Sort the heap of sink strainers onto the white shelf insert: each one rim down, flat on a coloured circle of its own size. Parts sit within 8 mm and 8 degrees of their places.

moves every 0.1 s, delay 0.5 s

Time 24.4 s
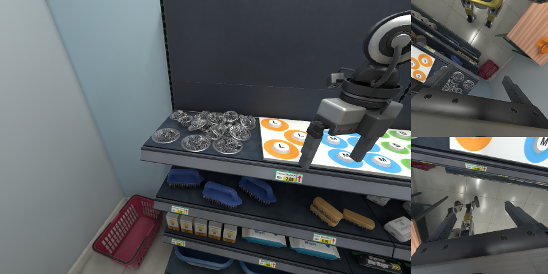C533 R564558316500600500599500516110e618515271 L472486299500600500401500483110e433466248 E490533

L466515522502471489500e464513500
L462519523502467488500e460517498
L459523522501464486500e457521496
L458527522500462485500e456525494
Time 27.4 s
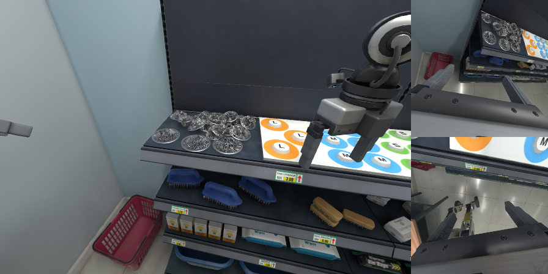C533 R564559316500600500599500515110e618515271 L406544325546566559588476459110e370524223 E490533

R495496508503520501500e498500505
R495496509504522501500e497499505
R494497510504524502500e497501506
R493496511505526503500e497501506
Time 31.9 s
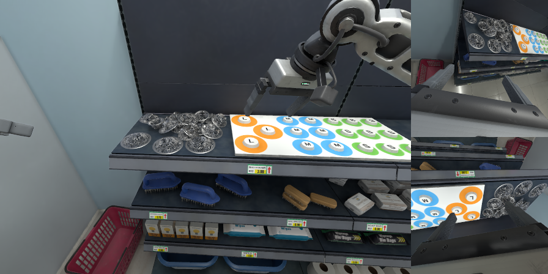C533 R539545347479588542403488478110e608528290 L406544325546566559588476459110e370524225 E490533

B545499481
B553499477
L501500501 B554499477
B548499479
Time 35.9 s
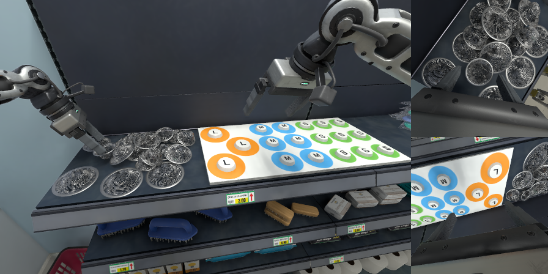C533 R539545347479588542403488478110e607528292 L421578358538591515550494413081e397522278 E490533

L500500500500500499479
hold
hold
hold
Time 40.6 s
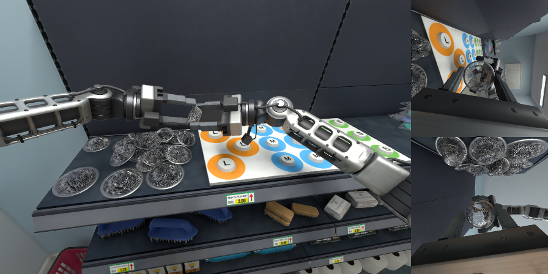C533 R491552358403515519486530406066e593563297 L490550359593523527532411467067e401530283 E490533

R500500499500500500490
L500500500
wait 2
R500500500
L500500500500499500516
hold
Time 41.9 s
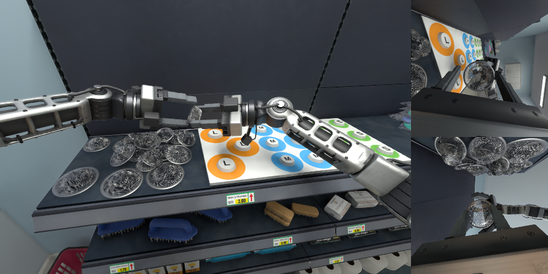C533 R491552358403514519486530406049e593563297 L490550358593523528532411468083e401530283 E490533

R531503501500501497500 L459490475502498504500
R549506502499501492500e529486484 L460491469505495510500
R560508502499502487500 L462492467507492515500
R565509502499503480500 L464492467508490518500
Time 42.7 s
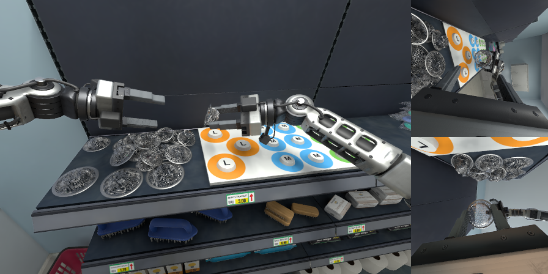C533 R510554358405525521487530406049e604558290 L468544345587534537546419465083e383521263 E490533

R566510503498503470500 L465494466505492523500e488511459
R567510502497503470500 L464494466504492523500e488522465
R568509502497502470500 L463493466504492523500e490527470
R568509502497502470500 L462493465503493522500
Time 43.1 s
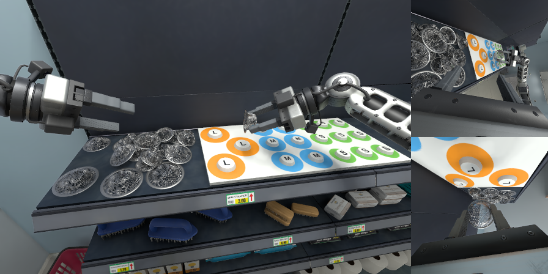C533 R539559359423559524495532405049e612546284 L453541330568552553573441465083e376509241 E490533

R568508502497502471500 L463492464501494520500
R568507502496502471500 L468492468500496514500
R568506502496501470500 L476494475500498507500
R568506502495501470500 L486497486499500503500
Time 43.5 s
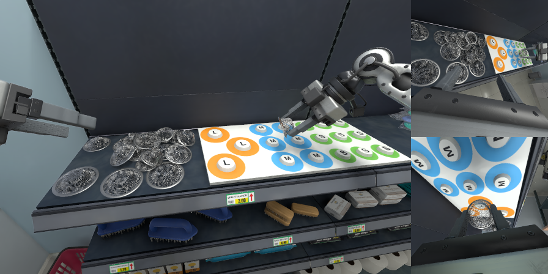C533 R567563360456587523504528404049e614540283 L438538316542565564591470471083e371518225 E490533

R568505502495501470500
R569505503495501471500
R570505502495501473500
R568507502497501479500
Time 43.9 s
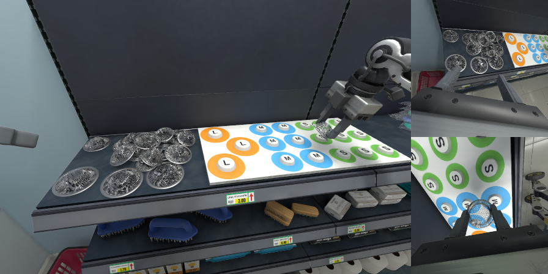C533 R597566360497598518512519402049e614536284 L425535302524569568597490476083e370528215 E490533

R563512503498500485500
R549520503498500491500
R531523503
R514516503
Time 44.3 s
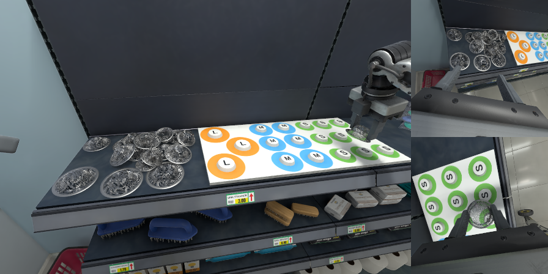C533 R627568359536593510514505401049e613535285 L423535301523570567597491476083e370529215 E490533

hold
R499501501
hold
hold
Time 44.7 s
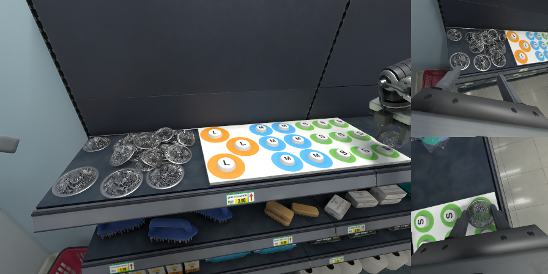C533 R648575360549587506513500401049e613537285 L423535301523570567597491476083e370529215 E490533

hold
R499506500
R498512500
R499514500
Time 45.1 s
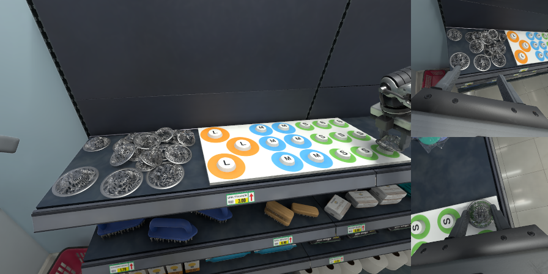C533 R649576360550587507513500401049e613537285 L423535301523570567597491476083e370529215 E490533

R499512500
hold
R500502500
hold
hold
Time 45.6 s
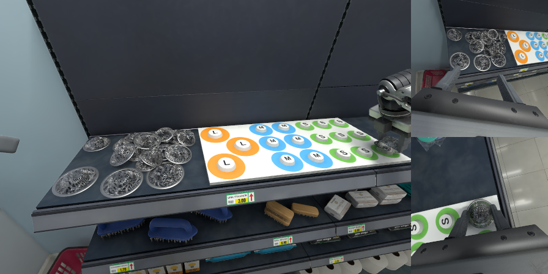C533 R648580360550587507514500401049e613539285 L423535301523570567597491476083e370529215 E490533

R500500500500500500510 L500500500500500500518
R500500500500500500509
hold
hold
R500498500 L501501501
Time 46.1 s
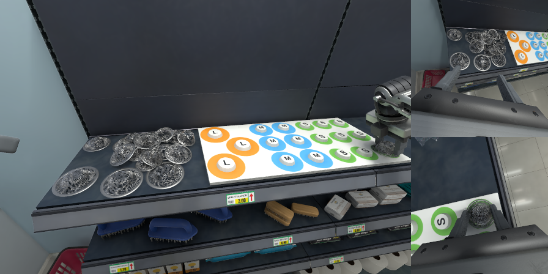C533 R648582360549587507514500401049e613539285 L423535301523570567597491476083e370529215 E490533

R496487500 L506505510500499500500
R489475500501500501500 L512511520500498501500
R470472501501502506500 L516516530499495502500
R451475500502504513500 L520519536498491503500
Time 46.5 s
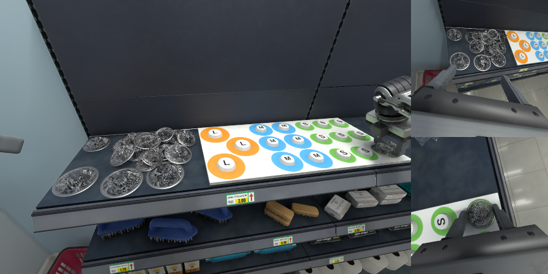C533 R648582360549587507514500401058e613539285 L423535301523570567597491476101e370529215 E490533

R444483501503506520500 L521520539497488504500
R448491500503508525500 L521520540497487505500
R452496500503509528500 L521520540498486506500
R454496500502509528500 L520520539499486506500
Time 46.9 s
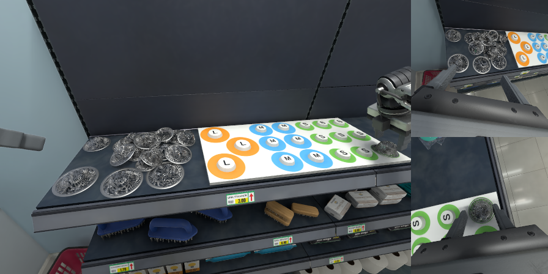C533 R642574360546588507512502401058e613537285 L428539309520571567598492480101e370521221 E490533

R454496500500509528500 L520520539499485505500
R453495500499509528500 L520520539499485505500
R455494500498509528500 L520520539499486506500
R456493500497509528500e500503499 L520519539500486506500
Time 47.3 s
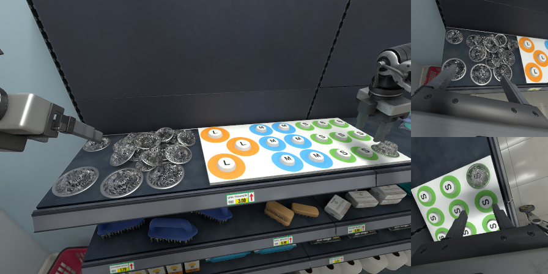C533 R620568360516598509500509400058e612536286 L437548326502575566600499498101e380503244 E490533

R455493500496509528500e500505500 L521519539500487505500
R455492500495508528500 L521519538500489504500
R456491499494507528500 L518516533500492503500
R456490499494507528500 L515512527
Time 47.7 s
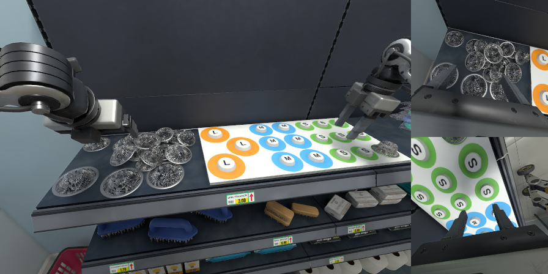C533 R601566360477597509484506402058e611537287 L445557342482576563598507519101e398497267 E490533

R456490499493506527500 L508506515501499501500
R457489499491505527500 L502502505
R458489500491504527500
R459489500490503527500
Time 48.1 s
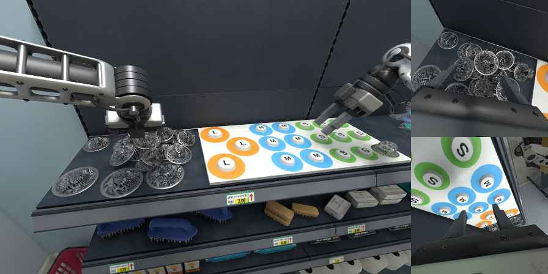C533 R581563360441580508472490404058e611540287 L454565358468575558593513535101e418501283 E490533

R459489499490502527500
R458488499490502527500
R453487499489501526500
R449487499490499524500
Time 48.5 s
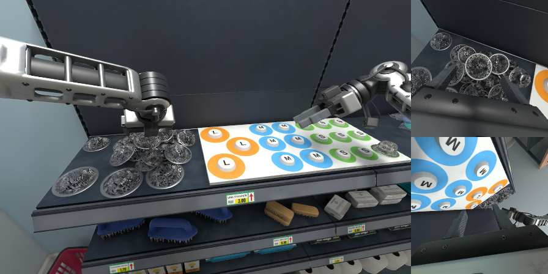C533 R563558361415552506473467409058e610547287 L456567362467574559592514535101e422504286 E490533

R452489500493499516500
R462492500497500508500
R479495499499500503500
R493499500
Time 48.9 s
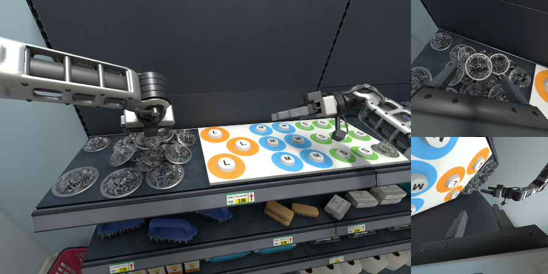C533 R544553360401516503488446417058e607556288 L456567362467574559593514535101e422504286 E490533

hold
hold
L498505504
L496511508
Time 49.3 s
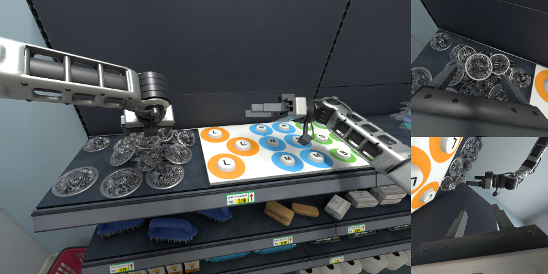C533 R528549360400500502498440420058e601562291 L456567362467574559593514535101e422503286 E490533

L494517513
L492519515
L491520515
L492518514
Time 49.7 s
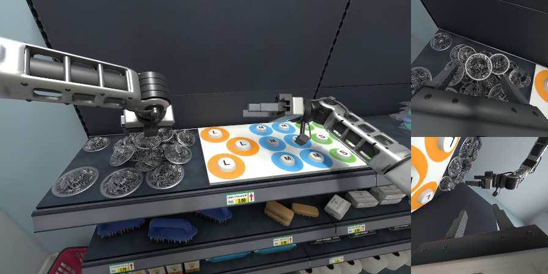C533 R528549360400500502498439420058e601562291 L456567362467574559592514535101e422504286 E490533

L494514511
L496509508e504505503
L498505504
hold
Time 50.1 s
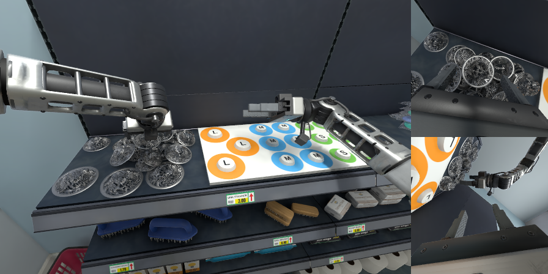C533 R528549360400500502498440420058e601561291 L453575368466574558592514536101e422510289 E490533

hold
L500500500500500500479
hold
L500500500
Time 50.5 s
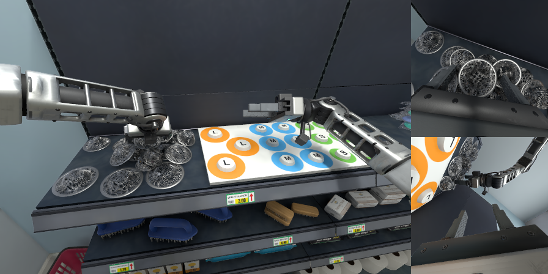C533 R528549360400500502498440420058e601561291 L451579372467574559592514535101e424513290 E490533

hold
hold
L500500500500500500492
hold
hold
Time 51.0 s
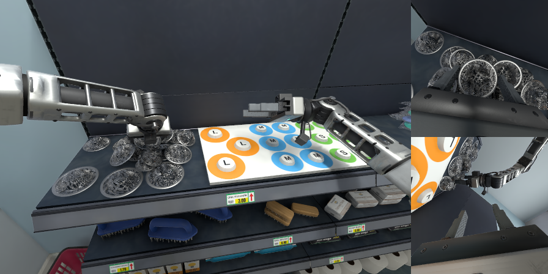C533 R528549360400500502498440420058e601561291 L451579372467574559592514535087e424513290 E490533

R497500499500500500540 L501486500
R494500499500500500540 L503473499500499499500
R492500498499500500531 L510468496502498491500
R490500498497500500500 L517473495503498483500
R488500498496500500500 L519480495503497477500
R488500499496500500500 L517487496502496473500
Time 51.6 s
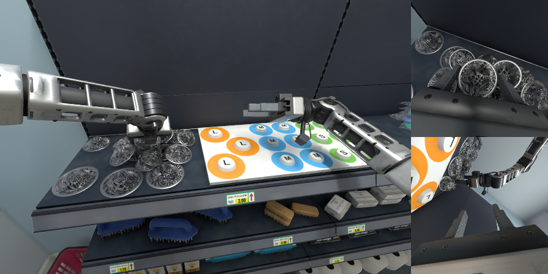C533 R528549360400500502498440420059e601562291 L451579372467574558592514535087e424512290 E490533

R488501499495500500500 L516492496501496472500
R488500499494500500500 L516493496499496472500e480507493
R488500498494500500500e500498500 L517493496498495473500
R488500498494501500500 L517493495497495473500
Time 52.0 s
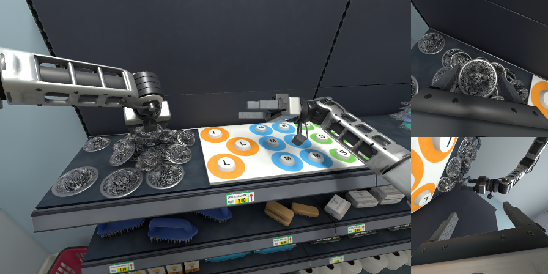C533 R524549360400500502498437422103e600562291 L456567370478577560592497538087e418508286 E490533

R488500498494500500500 L517493495495496473500
R488500498494500501500 L516493495494496473500
R488500499494500501500 L516493495493496473500
R488500499494500500500 L517493494492497474500
